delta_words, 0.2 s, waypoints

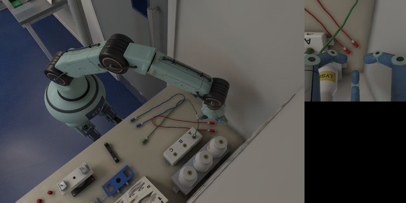R 224 799 391, 17 98 14, 95 -20 24, 35, tips 0 -26 133, 22 13 133, -22 13 133. Base. Camera 922, -5 86 51, 100 5 0

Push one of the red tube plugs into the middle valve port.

R right 20 down 66 away 12 tipnear 1 ccw 8 tipleft 2 open 1t500499500i500500499m500500500 B500500500
